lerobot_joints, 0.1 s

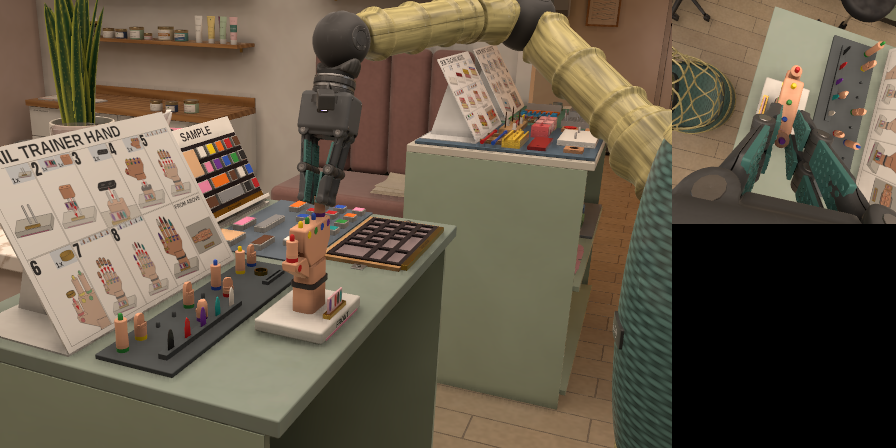R joints 135 49 62 117 -53 -65 -22, 624 -116 196, 5 36 -93, 98 -18 -2, 16. Torso joints 508. Camera 367 899 481, 21 -93 -30, -97 -23 2
{"j1.pos": 134.6, "j2.pos": 49.5, "j3.pos": 61.9, "j4.pos": 117.3, "j5.pos": -53.2, "j6.pos": -65.2, "j7.pos": -22.2, "grip.pos": 14, "t1.pos": 507.8}

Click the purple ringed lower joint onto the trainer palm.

{"j1.pos": 134.9, "j2.pos": 48.9, "j3.pos": 61.9, "j4.pos": 116.8, "j5.pos": -53.0, "j6.pos": -66.1, "j7.pos": -22.1, "grip.pos": 0, "t1.pos": 508.0}
